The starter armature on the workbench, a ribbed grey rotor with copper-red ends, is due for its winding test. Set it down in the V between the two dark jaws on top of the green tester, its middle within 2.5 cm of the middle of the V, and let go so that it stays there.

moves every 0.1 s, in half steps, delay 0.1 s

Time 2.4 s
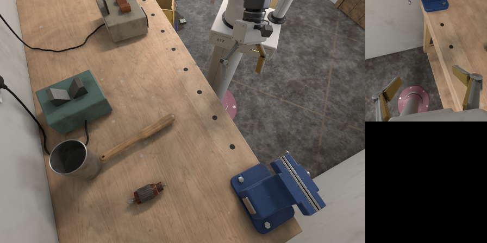C565 R561636358502588453407485467144

hold
R489498490499502497500
R471494473499506496500
R445490446497512490500
R422488426496516488500
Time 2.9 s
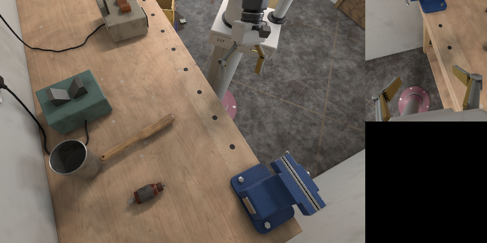C565 R558635356502588453406486469144

R404486411494518487500
R396486404492516487500
R391484402490516486500
R391486402488514485500
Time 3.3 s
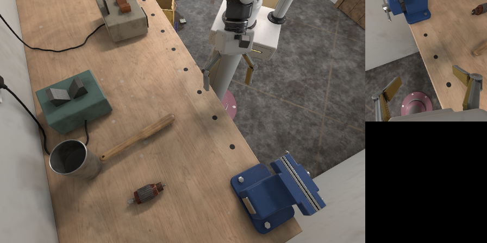C565 R544633342505587450403492478144

R391486402488512487500
R391488402488508487500
R391490400485506488500
R389492399484504490500
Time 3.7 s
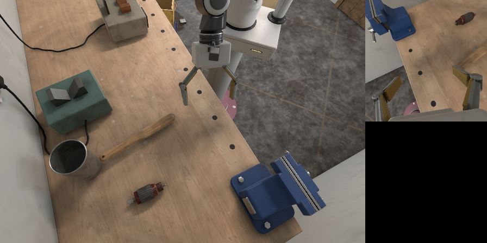C565 R527631326509583445401499484144

R391494400482504491500
R391496400482502491500
R394500399479500493500
R393502396479498493500
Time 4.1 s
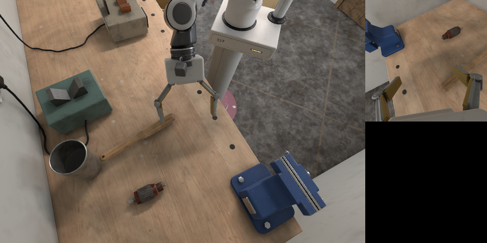C565 R509631310512578438401504485144

R395504395476496496500
R398508394476496496500
R407512393475494499500
R412518395474492501500
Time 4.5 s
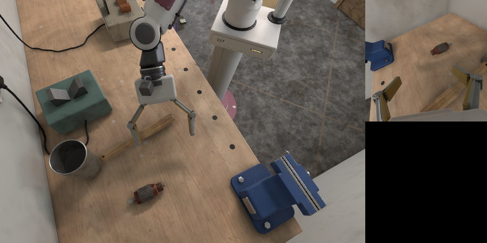C565 R493632293517570430402506482144

R425520401474490501500
R438524412476490502500
R455522429480492503500
R474514455
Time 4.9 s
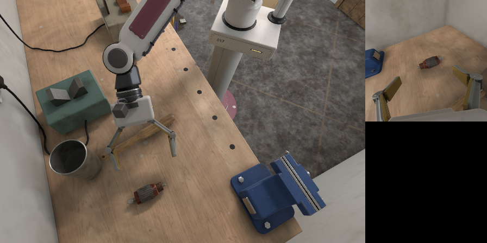C565 R481635278521561423403503476144

hold
hold
hold
hold
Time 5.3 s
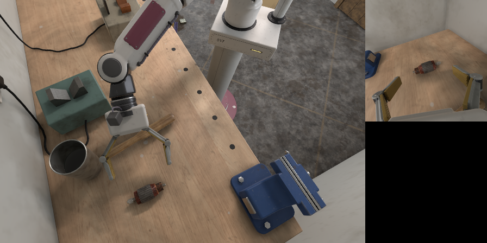C565 R478636274521558421403500475144

R505520479
R509538457
R515556435
R515556429
